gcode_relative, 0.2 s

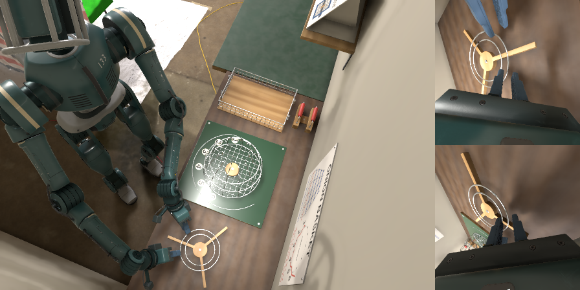R 650 -184 44, 26 53 -81, -50 -64 -58, 21. L 614 -90 41, 55 -19 -82, -81 12 -57, 18. Base. Camera 830 -195 1297, -27 32 -91, 73 68 3

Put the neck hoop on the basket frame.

T1 G91 G1 X3.6 Y5.8 Z-9.5 A0.0 B0.0 C0.0 S14.7
T2 G91 G1 X5.6 Y-2.3 Z-8.7 A0.0 B0.0 C0.0 S15.0
